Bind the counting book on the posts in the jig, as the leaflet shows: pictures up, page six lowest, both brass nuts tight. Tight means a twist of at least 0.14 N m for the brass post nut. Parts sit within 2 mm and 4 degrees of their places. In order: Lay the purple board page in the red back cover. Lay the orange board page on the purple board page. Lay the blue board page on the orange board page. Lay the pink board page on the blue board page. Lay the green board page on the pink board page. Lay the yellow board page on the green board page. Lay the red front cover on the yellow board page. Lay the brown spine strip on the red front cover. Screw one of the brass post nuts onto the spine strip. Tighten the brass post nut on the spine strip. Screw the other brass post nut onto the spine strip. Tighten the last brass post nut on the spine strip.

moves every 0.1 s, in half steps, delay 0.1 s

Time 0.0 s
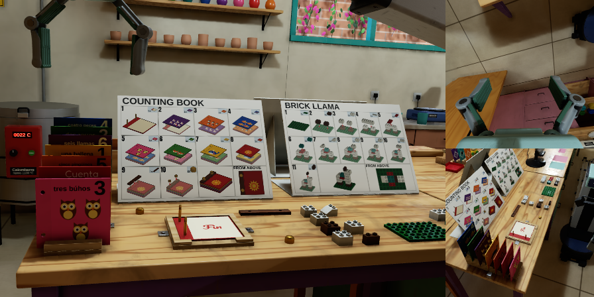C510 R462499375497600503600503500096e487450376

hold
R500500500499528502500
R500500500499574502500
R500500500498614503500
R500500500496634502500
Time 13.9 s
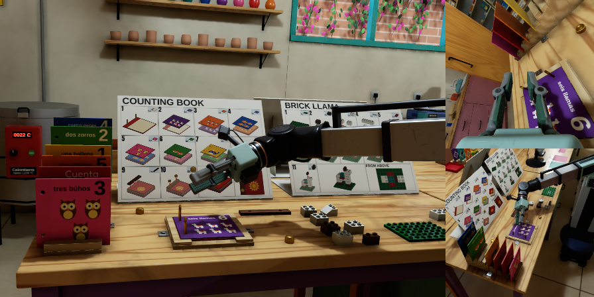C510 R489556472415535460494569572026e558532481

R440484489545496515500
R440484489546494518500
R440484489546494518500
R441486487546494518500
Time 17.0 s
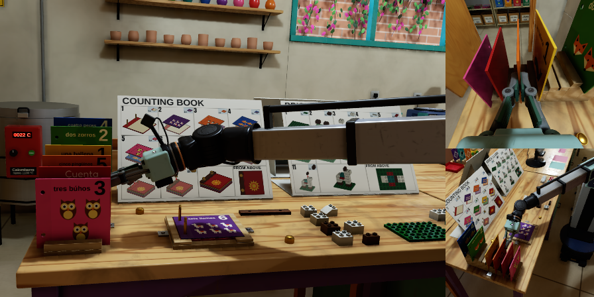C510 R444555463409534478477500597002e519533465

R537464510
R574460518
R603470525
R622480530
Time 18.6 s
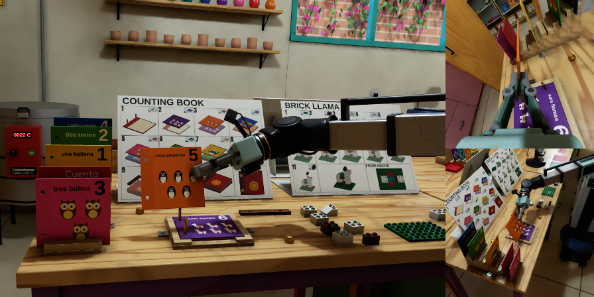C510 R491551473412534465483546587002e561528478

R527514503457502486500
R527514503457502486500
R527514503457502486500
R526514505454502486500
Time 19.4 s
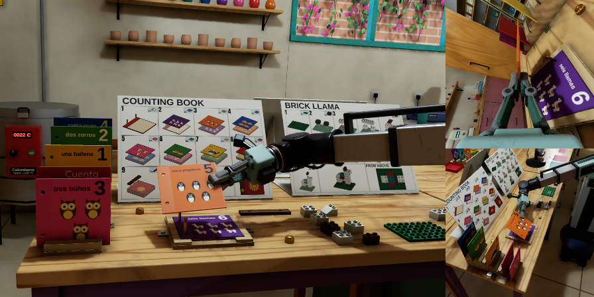C510 R500556474416525452496586551002e567536486

R527514503457502486500
R528514504456502487500
R527514503456504487500
R526516505457502486500
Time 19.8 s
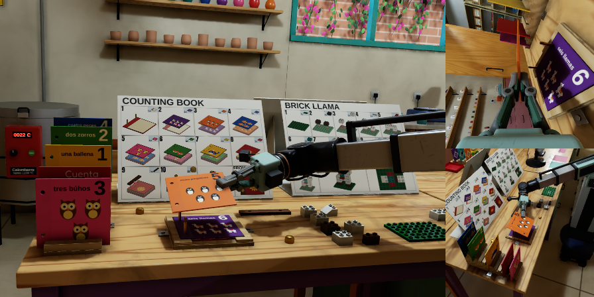C510 R505558475417518448504596527002e570541488

R523520505460502488500
R517532504471502490500
R511542502482502495500
R504534501
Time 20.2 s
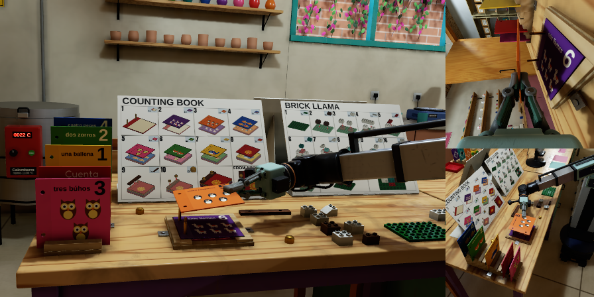C510 R509562476417512445511599505002e573548490

hold
hold
hold
R498502499
R499506497
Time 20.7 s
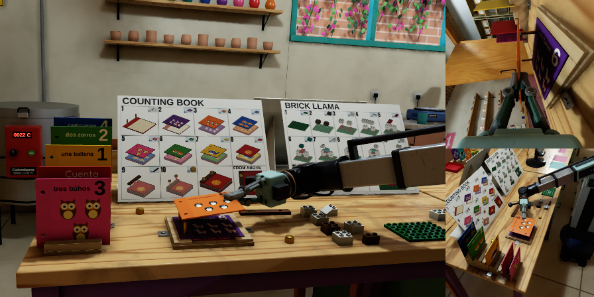C510 R509566476417511445512599503002e574552491

R499512497
R500518500499500497500
R497520501500500493500
R497522501503500488500
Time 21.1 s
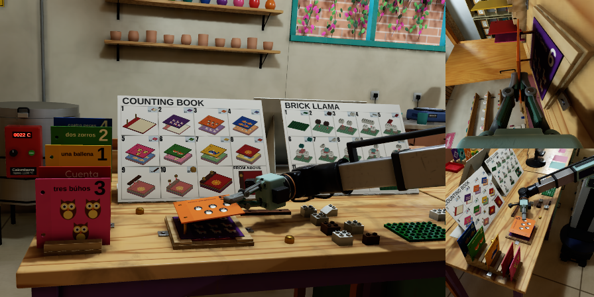C510 R509568475417512445512599503002e574553490

R497520498504500486500
R497518501504500486500
R497512501502500489500
hold
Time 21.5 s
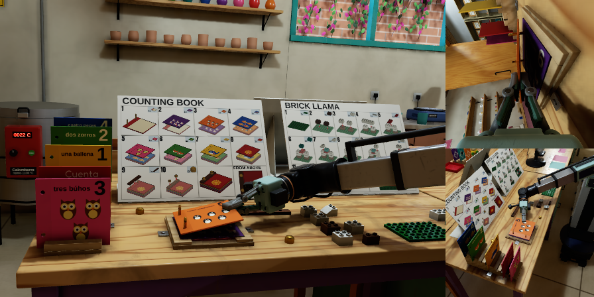C510 R508571475418519446520598505002e573553490

hold
hold
R500500500500500500510
R500500500500500500507
hold
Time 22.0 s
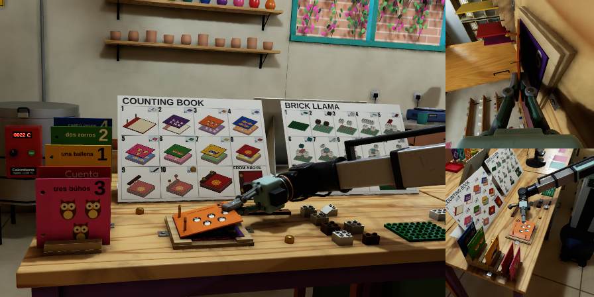C510 R508572475419521446522597505002e572552490

hold
hold
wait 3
R519502503
R539500509
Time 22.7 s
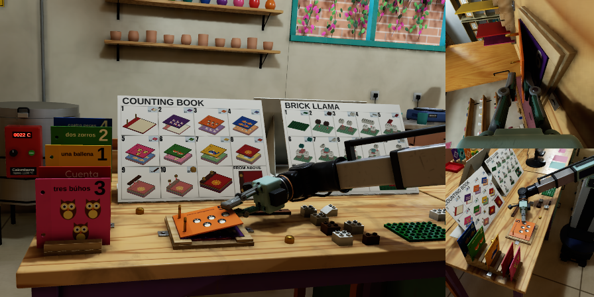C510 R508572475419521446522597505013e572552490

R553486511
R547468512502500501513
R516442515512498503500
R484428521523496508500
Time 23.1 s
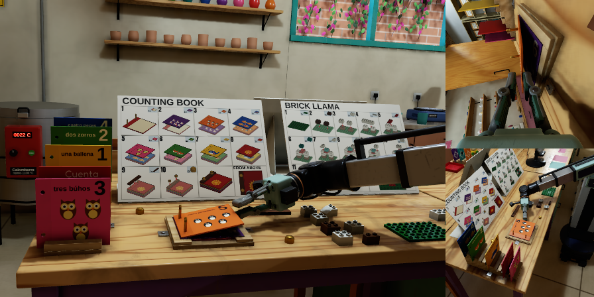C510 R515570477419521446521598505013e579551491

R453434524534496513500
R437452526541496515500
R431464528544496517500
R430470530545494515500
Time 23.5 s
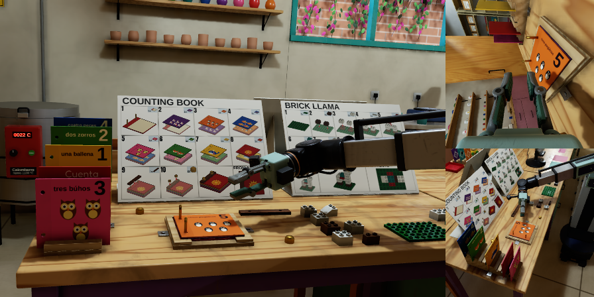C510 R510559481418525448515596523026e574539493

R430470530544494517500
R430472530547494517500
R430472530546496518500
R430472530546496518500
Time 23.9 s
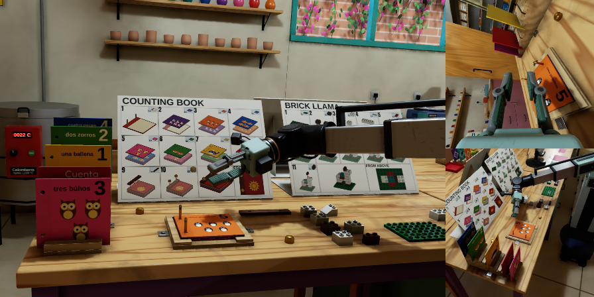C510 R498554486418531453505588548026e563532497

R430472530544496517500
R430472530545496515500
R430472530545496515500
R429470527546494518500
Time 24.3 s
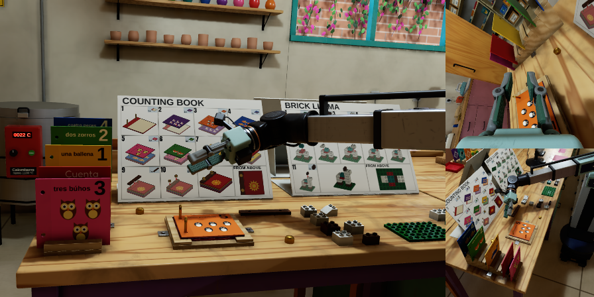C510 R486549491416535459496571570026e553527499

R431470528546494518500
R430470530546494518500
R430470530545496515500
R430470530545496515500
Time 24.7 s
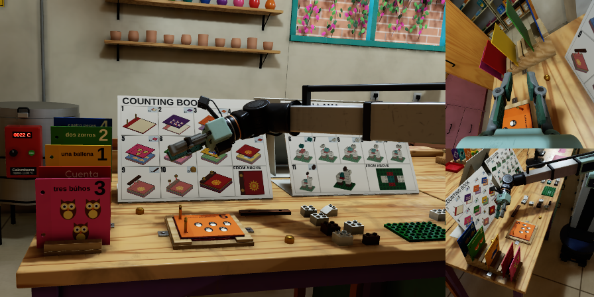C510 R474544496413536466486549586026e543521500

R431472528545496515500
R430472530546496518500
R422474527546494518500
R415480523542494516500
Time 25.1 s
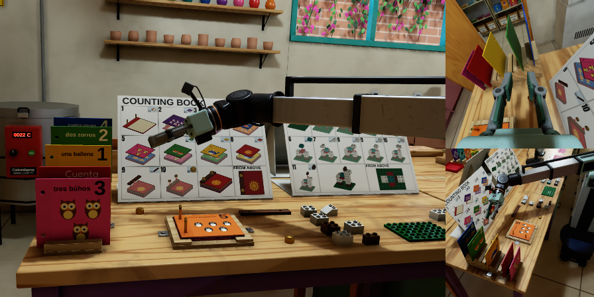C510 R461539502411536473481522596026e532517502

R414494510531496511500
R423508500
R450512496507500504500
hold
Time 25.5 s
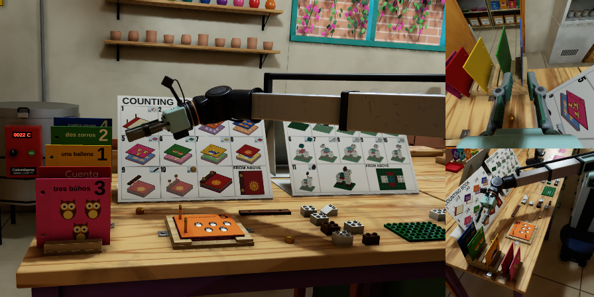C510 R447537504409535478477501597026e520516503

R494502498
hold
hold
R482506495
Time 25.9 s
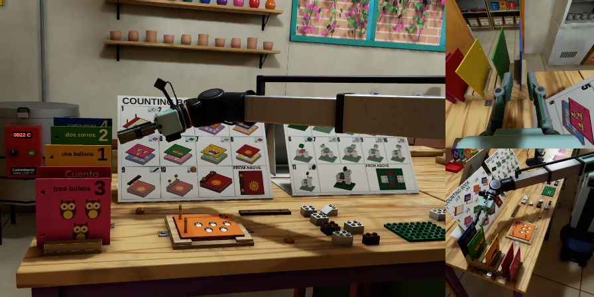C510 R444538504408534478477500597026e517518502

R463512490
R448518487
R450520488
R467512492
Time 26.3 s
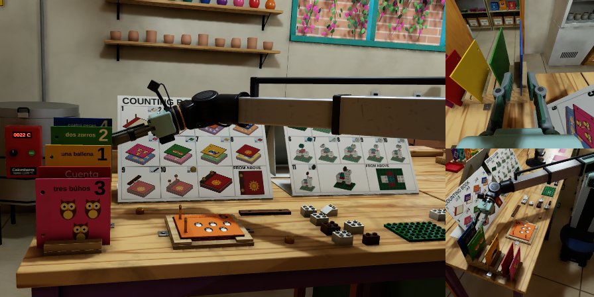C510 R439540502408534478477500597026e512519501

hold
hold
R500500500500500500474
hold
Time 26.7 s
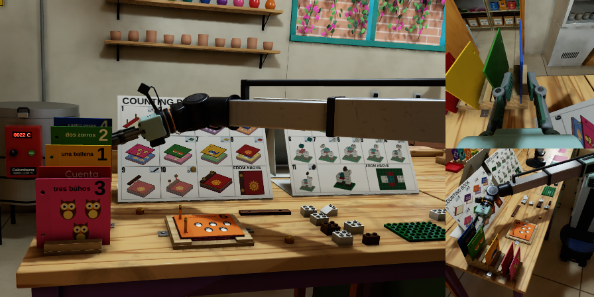C510 R435541502408534478477500597026e508520501

hold
hold
hold
hold
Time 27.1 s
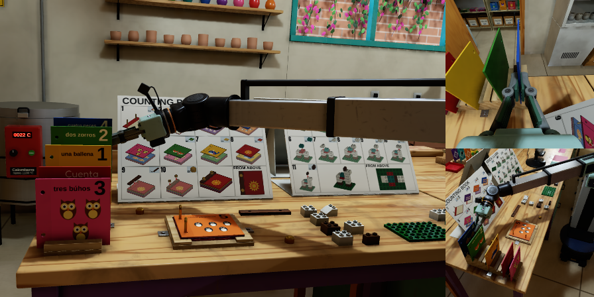C510 R435541501408534478477500597002e508520501

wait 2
R527486506
R556474513
R593472523
R617480527
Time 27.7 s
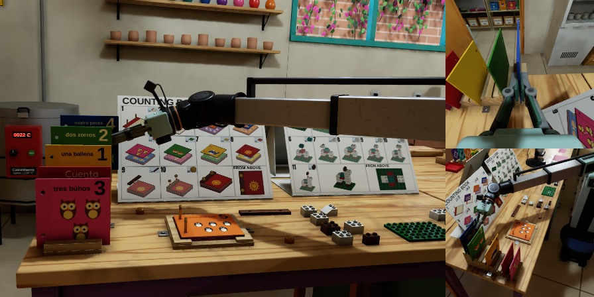C510 R440539503408534478477500597002e512519501

R632490532
R636494530498500499500
R630498524492500497500
R619506512483500493500
